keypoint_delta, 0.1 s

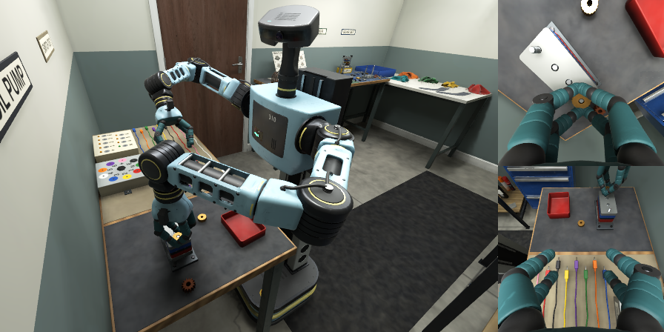R -223 372 681, 34 75 -56, -85 0 -52, 71, tips 19 -44 130, 19 43 131, -19 43 131, -19 -44 131. L -156 464 382, 0 100 0, 99 0 -15, 0, tips 20 1 128, 19 -6 131, -19 -1 129, -19 6 131. Base. Camera 546, 3 54 84, 100 -5 0

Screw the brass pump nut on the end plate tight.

R500500500496500498504500503t500500500i500500500m500500500r500500500 L500500500505499507496499492t499509502i500498499m500493501r500502499 B500500500
